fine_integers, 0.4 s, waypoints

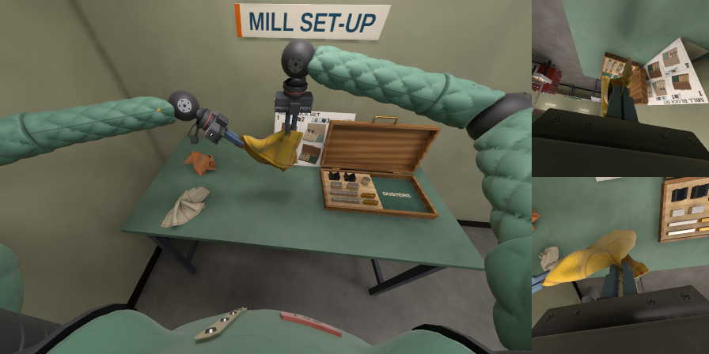R 685 -48 1244, 0 0 -100, 4 -100 0, 8. L 672 130 1193, 7 -74 -67, 100 9 1, 2. Base. Head 3 47. Camera 145 7 1587, 67 4 -74, 5 -100 0
68541,-4796,124399,-31376,-653,43,836,67184,13020,119277,16360,17854,-7234,198,0,0,0,535,8211

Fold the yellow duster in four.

68087,-5984,123685,-31365,-1356,63,535,66504,12776,122634,18362,19371,-5316,30,0,17,1,566,8183
